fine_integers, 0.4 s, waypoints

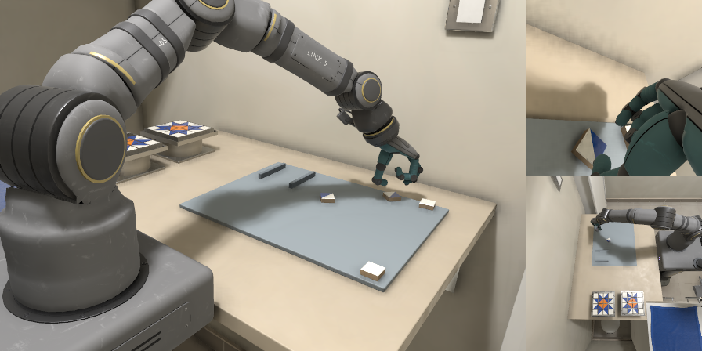R 632 -141 36, 0 0 -100, 75 -66 0, 22, tips 13 15 91, 14 63 92, 5 36 62. Base. Camera -129 -400 346, 74 57 -36, 62 -78 3
63188,-14125,3604,28594,13013,-7,2163,1324,1545,9081,1358,6292,9155,537,3644,6204,0,0,0

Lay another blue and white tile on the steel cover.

63072,-14075,796,28591,13013,-6,2126,1319,1547,9079,1315,6286,9118,539,3620,6152,13,8,-6
